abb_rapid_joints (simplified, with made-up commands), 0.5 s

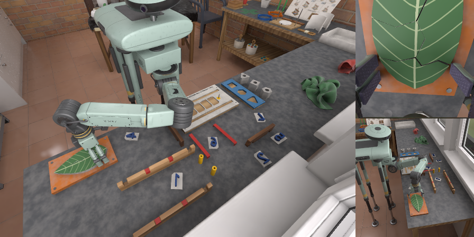R joints 14 108 78 101 70 98 147, 407 -443 24, 0 0 -100, -100 -7 0, 108. Torso joints 413. Base. Camera 892 -334 638, -57 34 -75, 54 84 -2
MoveAbsJ [14.0,107.8,77.8,101.4,70.0,97.8,147.4], v10, fine, tool0;
g_MoveTo 107.7;
Set_torso [413.0];
Set_base [0.0,0.0,0.0];

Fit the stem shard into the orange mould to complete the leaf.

MoveAbsJ [14.4,111.0,74.0,97.9,66.6,101.7,148.4], v100, fine, tool0;
g_MoveTo 119.7;
Set_base [-0.2,0.2,0.0];
